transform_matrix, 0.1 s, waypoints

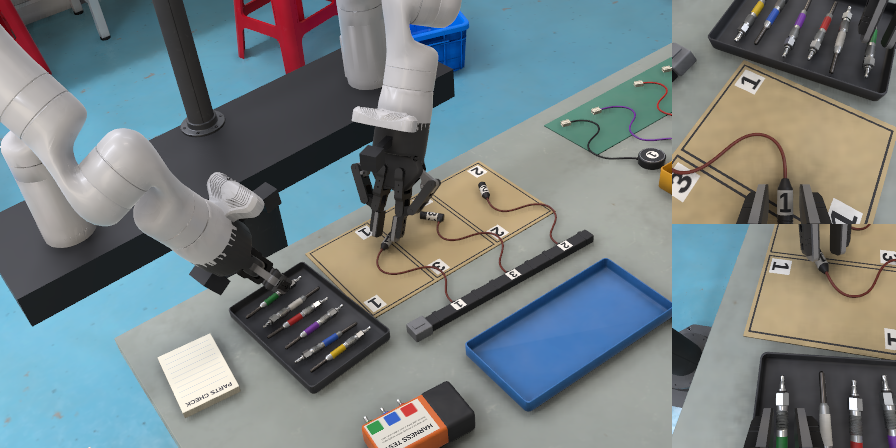R 513 -178 42, -6 50 -87, 99 12 0, 14. L 532 8 39, 21 -46 -87, -91 -42 0, 22. Camera 1265 -492 794, -67 38 -64, 58 80 -14
right matrix: -0.102 0.993 -0.061 0.513 0.860 0.118 0.496 -0.178 0.500 -0.002 -0.866 0.042; gripper: 0.014
left matrix: 0.360 -0.910 0.208 0.532 -0.787 -0.415 -0.456 0.008 0.501 0.001 -0.865 0.039; gripper: 0.022

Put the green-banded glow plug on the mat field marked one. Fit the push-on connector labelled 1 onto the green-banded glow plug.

right matrix: -0.092 0.994 -0.056 0.512 0.863 0.107 0.494 -0.169 0.498 -0.003 -0.867 0.032
left matrix: 0.365 -0.907 0.210 0.534 -0.788 -0.421 -0.449 0.002 0.496 -0.002 -0.868 0.029
